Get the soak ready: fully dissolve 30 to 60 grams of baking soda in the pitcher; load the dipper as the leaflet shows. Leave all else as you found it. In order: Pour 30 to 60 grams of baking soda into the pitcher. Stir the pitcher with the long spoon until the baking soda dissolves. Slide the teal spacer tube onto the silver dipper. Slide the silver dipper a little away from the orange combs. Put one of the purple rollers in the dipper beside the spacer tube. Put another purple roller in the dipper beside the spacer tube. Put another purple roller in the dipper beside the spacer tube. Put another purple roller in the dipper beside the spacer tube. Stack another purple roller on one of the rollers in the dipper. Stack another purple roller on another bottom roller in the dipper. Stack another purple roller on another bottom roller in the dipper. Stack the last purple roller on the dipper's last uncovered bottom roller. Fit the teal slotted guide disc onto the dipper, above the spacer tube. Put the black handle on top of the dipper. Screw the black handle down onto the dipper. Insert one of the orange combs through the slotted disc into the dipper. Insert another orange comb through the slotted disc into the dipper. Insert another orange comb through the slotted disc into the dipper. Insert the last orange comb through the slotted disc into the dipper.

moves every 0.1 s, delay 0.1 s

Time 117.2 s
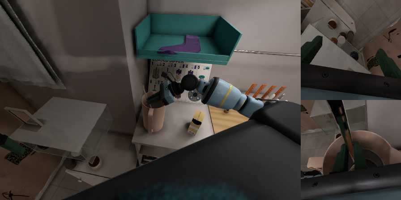C545 R494602349417556499503505600012e604578308 L383589278500600500407500463110e356548207

R514510504503500492500
R510505509505499494500
R502501511506499498500
R493497510506500503500
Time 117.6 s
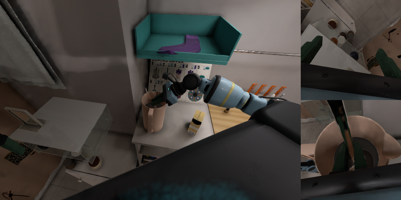C545 R499606352423564503502498600012e605576308 L383589278500600500407500463110e356548207

R487491506504500508500
R484487501501500510500
R486487495498500509500
R491491492495500507500
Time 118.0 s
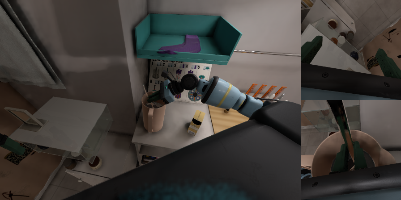C545 R492601353416554504503497600012e603578308 L383589278500600500407500463110e356548207

R499498490493500502500e503497500
R506506490493500496500
R512511494496500492500
R515513498500499490500
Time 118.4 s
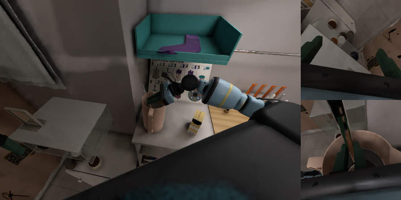C545 R494602349417556500503505600012e604577308 L384589278500600500407500463110e356548207

R515511504503499491500
R511505509505500494500
R502500511506500499500
R493497510506500503500
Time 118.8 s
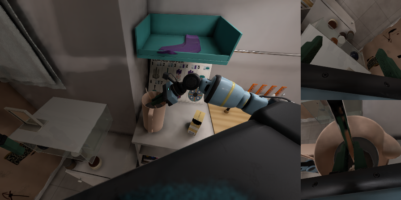C545 R499606351424564502502500600012e606575308 L384589278500600500407500463110e356548207

R487492506504500507500
R484487501502500510500
R486487496498500510500
R491491491494500507500
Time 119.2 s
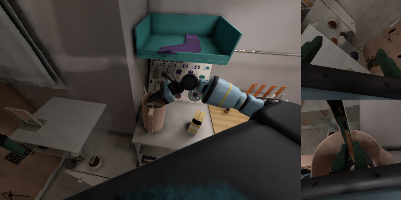C545 R493602353417555505503495600012e604577308 L384589278500600500407500463110e356548207

R499498490493500501500
R506505490494500496500
R512511494496499492500
R515514498499499490500
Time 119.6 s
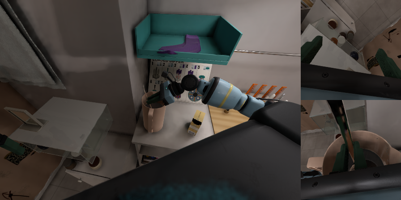C545 R494602349417556500503505600012e604577308 L384589278500600500407500463110e356548207

R514511504503500491500
R510505509505500494500
R502500511506500499500
R494497510506500504500
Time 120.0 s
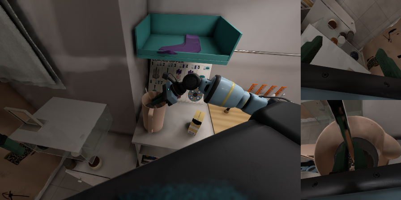C545 R498606352423564503502498600012e605575308 L384589278500600500407500463110e356548207

R487492506504500508500
R484486501502500510500
R486487496498500509500
R491491491494500506500
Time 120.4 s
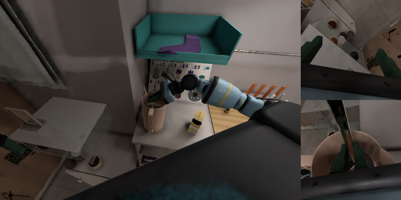C545 R493601353416554504503497600012e603578308 L384589278500600500407500463110e356548207

R499498490493500501500
R506506490494499496500
R512512494496499492500
R515514498499500490500
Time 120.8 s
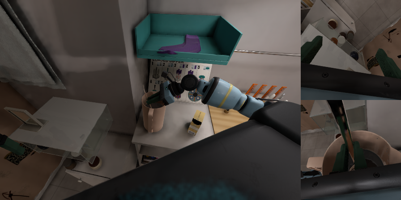C545 R494603349418558499502505600012e604577308 L384589278500600500407500463110e356548207

R514510504503500492500
R511505508505500494500
R506501506
R502500502501500499500
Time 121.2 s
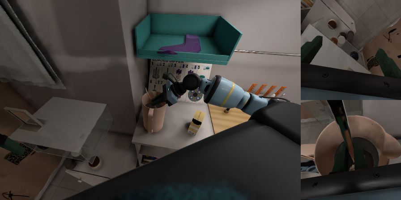C545 R499606351424565502503500600012e606575308 L384589278500600500407500463110e356548207

hold
hold
hold
hold
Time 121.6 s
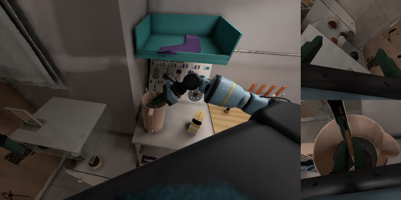C545 R499606351424565502503500600012e606575308 L384589278500600500407500463110e356548207

hold
hold
hold
hold
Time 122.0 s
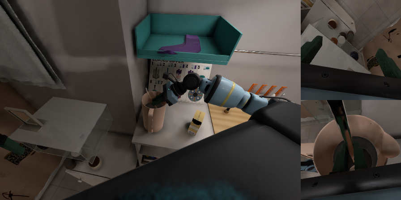C545 R499606351424565502503500600012e606575308 L384589278500600500407500463110e356548207

hold
hold
hold
R496498505503499502500
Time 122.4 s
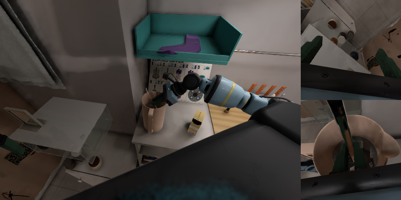C545 R499606351424565502503500600012e606575308 L384589278500600500407500463110e356548207

R492496508506499504500
R487492506504500507500
R485487501501500510500
R487487495498500509500
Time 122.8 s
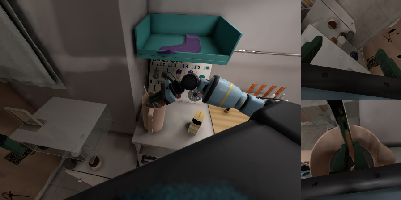C545 R494603353418557505502495600012e604577308 L384589278500600500407500463110e356548207

R491491491495500507500
R498498490493500502500
R506506490493499496500e504493501
R512512494496499491500
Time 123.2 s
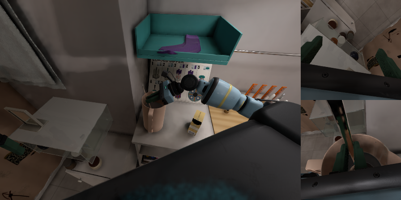C545 R493602349416554500502504600012e604577308 L384589278500600500407500463110e356548207

R516514499500500490500
R515510504503500492500
R510504508505500494500
R501500511506500498500
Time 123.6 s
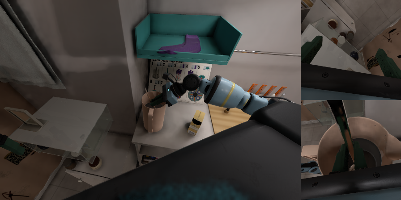C545 R499606351423564501502500600012e606574308 L384589278500600500407500463110e356548207

R494498511506500503500
R487492506504500508500
R484487501501500510500
R486487495498500509500
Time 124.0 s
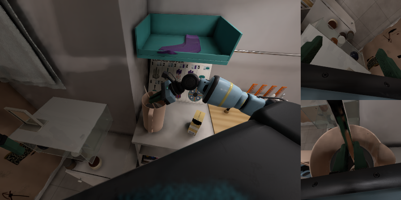C545 R494603353418557505502495600012e604577308 L384589278500600500407500463110e356548207

R491490491495500507500
R499498489493499502500
R506506491493499496500
R512512494496500492500
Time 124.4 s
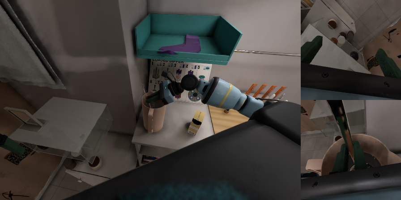C545 R493602349416554499502504600012e604577308 L384589278500600500407500463110e356548207

R515514498500500490500
R514510504503500491500
R510504509505500494500
R502500511506500499500
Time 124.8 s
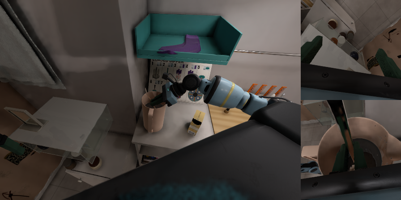C545 R499606351423564502502500600012e606575308 L384589278500600500407500463110e356548207

R494498510506500503500
R487492506504500507500
R484486501502499510500
R486487496498500510500
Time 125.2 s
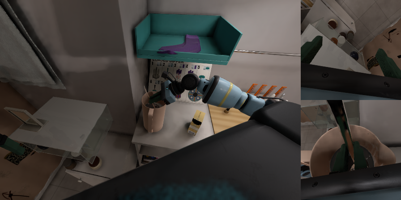C545 R494602353418557505502494600012e604577308 L384589278500600500407500463110e356548207

R491491491494500507500
R499498489493500501500
R506505491494500496500
R512512494496499492500
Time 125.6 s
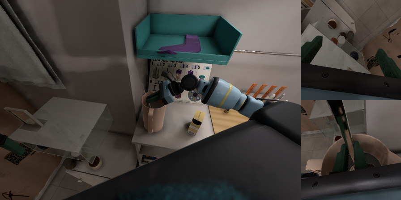C545 R493602349416554500503504600012e604577308 L384589278500600500407500463110e356548207

R515514498499499490500
R515510504503500491500
R511502508505500494500
R503487506504500499500
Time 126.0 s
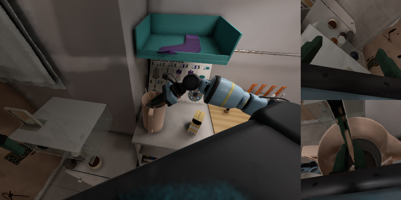C545 R499605350423564501502501600012e606575308 L384589278500600500407500463110e356548207

R497474502501500504500
R495467500500500505500
R495466500500500504500
R496466500500500503500e499488506
